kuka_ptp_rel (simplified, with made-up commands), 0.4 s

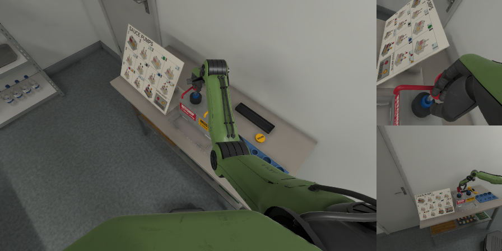R joints 33 -8 73 -69 -8, 655 -65 273, 0 3 -100, 98 19 1, 11, tips 15 33 124, 23 60 126, 6 59 125, -10 40 66. Torso joints 920. Base. Camera 114 -3 879, 50 -2 -86, -4 -100 0

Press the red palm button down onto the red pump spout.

PTP_REL {A1 -1.63, A2 -0.03, A3 3.02, A4 -1.37, A5 -0.23}
GRIP(16.3)
